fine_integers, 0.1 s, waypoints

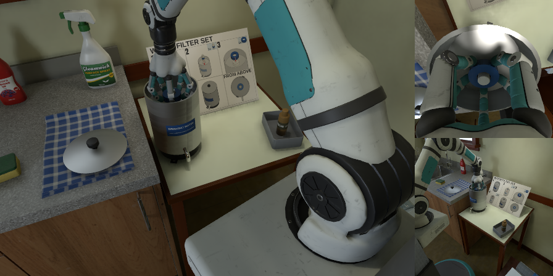R 658 -16 227, 0 0 -100, -99 -17 0, 55, tips 0 -35 146, 33 -11 146, 20 29 146, -21 29 146, -34 -11 146. Base. Camera -35 282 741, 62 -38 -69, -55 -84 -4
65751,-1561,22659,-24011,20237,0,5458,0,-3550,14565,3337,-1064,14605,2026,2853,14560,-2094,2853,14587,-3418,-1053,14635,0,0,0

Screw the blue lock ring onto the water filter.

65729,-1496,22464,-24132,20129,37,5889,0,-3967,14565,3650,-1168,14600,2235,3067,14558,-2303,3071,14574,-3732,-1171,14638,92,-3,-1
